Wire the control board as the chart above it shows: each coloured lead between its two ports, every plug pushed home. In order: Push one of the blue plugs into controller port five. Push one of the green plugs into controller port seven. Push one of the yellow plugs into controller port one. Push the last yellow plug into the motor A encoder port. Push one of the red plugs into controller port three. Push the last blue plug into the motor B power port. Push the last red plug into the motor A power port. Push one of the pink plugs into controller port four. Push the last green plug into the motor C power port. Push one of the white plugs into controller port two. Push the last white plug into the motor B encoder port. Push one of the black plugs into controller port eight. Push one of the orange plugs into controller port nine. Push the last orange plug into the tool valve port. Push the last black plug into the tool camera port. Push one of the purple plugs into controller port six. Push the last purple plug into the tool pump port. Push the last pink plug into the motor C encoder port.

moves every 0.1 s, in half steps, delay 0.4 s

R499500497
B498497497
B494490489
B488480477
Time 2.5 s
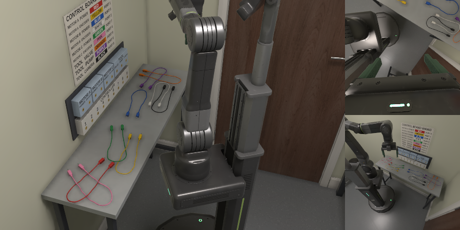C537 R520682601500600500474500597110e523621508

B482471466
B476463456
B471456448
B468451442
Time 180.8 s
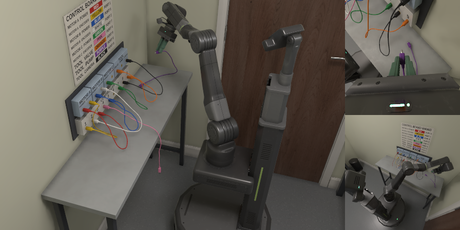C537 R481739717452584474453500588013e539690642

R491374518504566520500
R492370516506564520500
R492370516508562521500
R494368517508556519500
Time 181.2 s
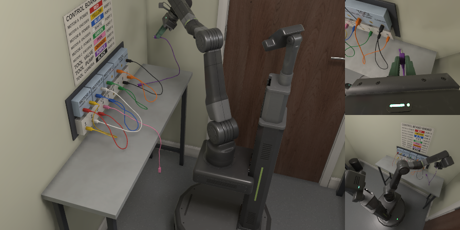C537 R479717722438579501502500600013e544685631

R497370516510550516500
R497372521514544518500
R491384524516542517500
R471446542510544511500
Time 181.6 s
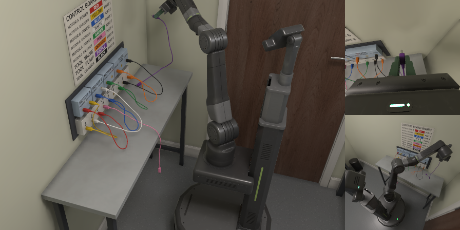C537 R477689726436568535547500588013e544682623

R451516552505542504500
R453578524495526496500
R473606478487506490500
R490598431485492489500
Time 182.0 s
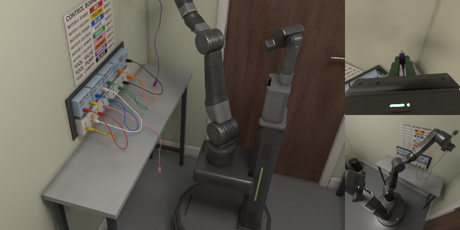C537 R476663731445556561574500567013e537685627

R495582403485482489500
R495564385485476489500
R496554378485474489500
R496550377488474488500
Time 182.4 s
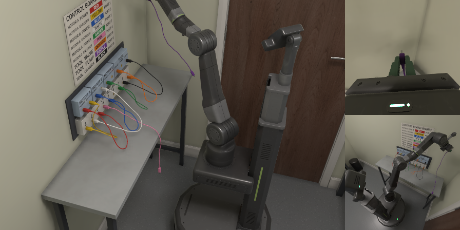C537 R467680733456562565583500556013e537682620

R496548377488474488500
R495548376486474487500
R492550377488474488500
R486558385490474489500
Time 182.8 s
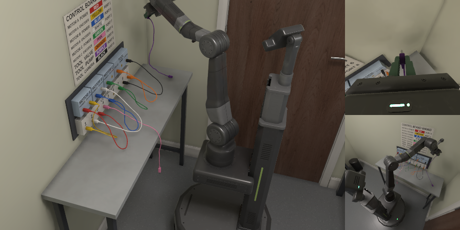C537 R466694708451571551572499569013e549677605

R480568393494476490500
R472582405496480494500
R465592415498482499500
R461598424499482502500
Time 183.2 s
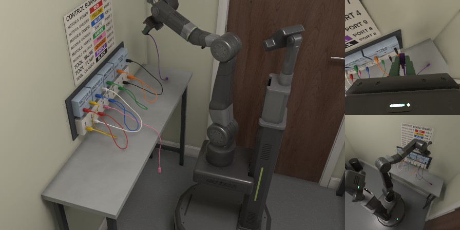C537 R465705682450578536558499582013e559676596

R459602432500484500500
R457606442497486496500
R454612452496486494500
R455616463495486491500
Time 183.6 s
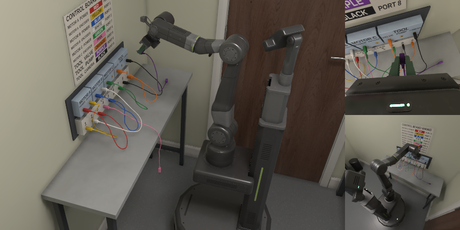C537 R458724662448581527545499589013e564676593

R456616472495488491500
R451606488497492492500
R446588501
R449560509
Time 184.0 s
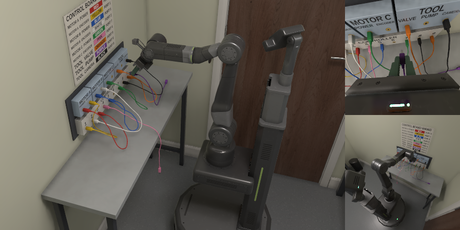C537 R449748650448583520535499594013e555676596

R458534513500500500500
R476512509
hold
hold
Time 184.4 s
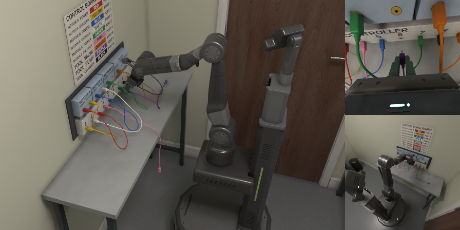C537 R439768648451586516530499595013e542678600

R503498499
hold
hold
hold
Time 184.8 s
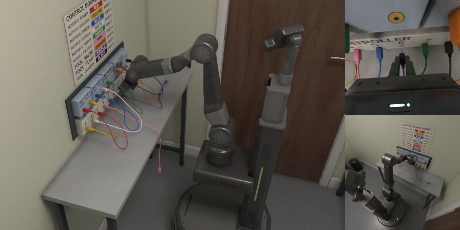C537 R433772650451586516530499595013e534680602

R502498501
hold
hold
hold
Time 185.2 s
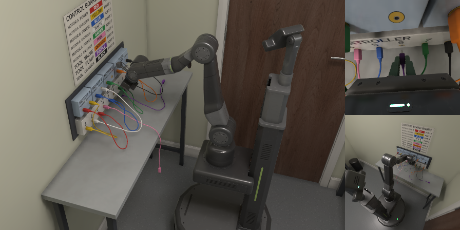C537 R433772650451586516530499595013e534680602

hold
R500500500
R496500503497498501500
R494500504
R492500503
R491500500
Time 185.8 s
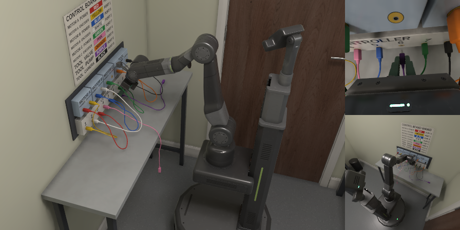C537 R433772650451586516530499595013e534680602

R490498502
R492496503
R492498503
R490500502
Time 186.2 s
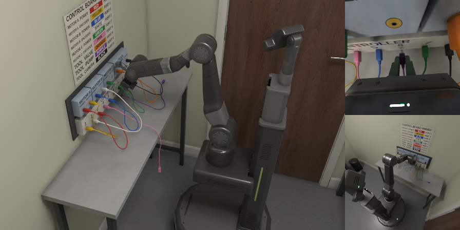C537 R431773651451586515529500596013e532681603

R489500504
R488500503
R485500504
hold
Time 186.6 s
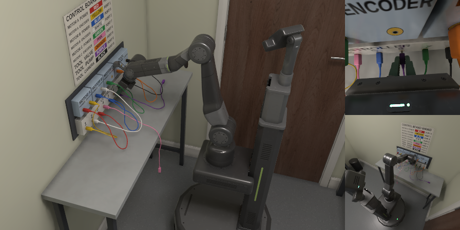C537 R429772651451586514529500596013e531681603

R497500501
R502500501
R503500499
hold
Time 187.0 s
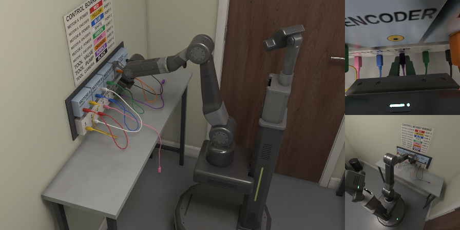C537 R428772652452586514529500596013e529682604

hold
R503498499500500500515
R503498499500500500512
hold
hold
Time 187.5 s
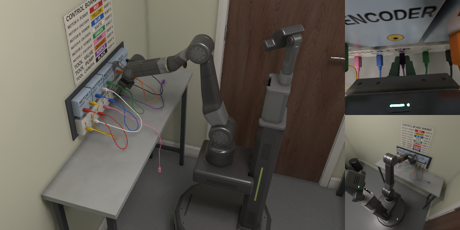C537 R428772652451586515529500596013e530681603

hold
R500500500
R504488500
R513460495
R526430492
R536402488
